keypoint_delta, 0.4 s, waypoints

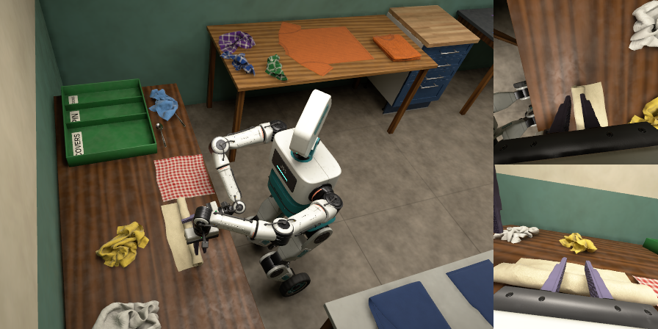R -87 1548 969, -92 21 -34, -35 0 94, 45. L -11 1484 814, 0 100 0, -94 0 -35, 23. Base. Camera 1606, 9 74 66, 99 -12 0

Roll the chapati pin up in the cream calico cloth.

R511509504500499500500500500 L499501500502500500502500500
